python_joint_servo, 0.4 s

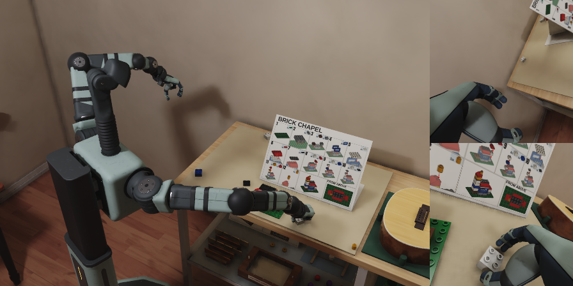R joints 107 57 38 74 16 -6 -40, 602 -427 34, 9 29 -95, 96 -29 0, 45, tips 12 10 104, 19 68 105, 5 68 105, -8 34 55. L joints 168 33 21 106 38 -23 -31, 513 270 332, 0 0 -100, -100 8 0, 45, tips 13 -10 104, 20 -68 105, 5 -68 105, -8 -34 56. Torso joints 698. Base. Camera -476 -1221 1335, 52 63 -58, 76 -64 -2
right.servo_j([1.875, 1.002, 0.659, 1.297, 0.279, -0.100, -0.705])
right.gripper.move(0.045)
right.move_thumb(0.012, 0.010, 0.104)
right.move_index(0.019, 0.068, 0.105)
right.move_middle(0.005, 0.068, 0.105)
right.move_ring(-0.008, 0.034, 0.055)
left.servo_j([2.940, 0.571, 0.359, 1.846, 0.660, -0.410, -0.543])
left.gripper.move(0.045)
left.move_thumb(0.013, -0.010, 0.104)
left.move_index(0.020, -0.068, 0.105)
left.move_middle(0.005, -0.068, 0.105)
left.move_ring(-0.008, -0.034, 0.056)
torso.move(0.698)
base.move(0.000, 0.000, 0.000)

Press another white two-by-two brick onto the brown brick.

right.servo_j([1.856, 1.001, 0.674, 1.294, 0.276, -0.091, -0.708])
right.move_index(0.019, 0.069, 0.105)
right.move_middle(0.005, 0.069, 0.105)
right.move_ring(-0.008, 0.033, 0.054)
left.servo_j([2.941, 0.569, 0.360, 1.843, 0.661, -0.414, -0.544])
left.move_index(0.020, -0.069, 0.105)
left.move_ring(-0.008, -0.034, 0.055)
torso.move(0.697)
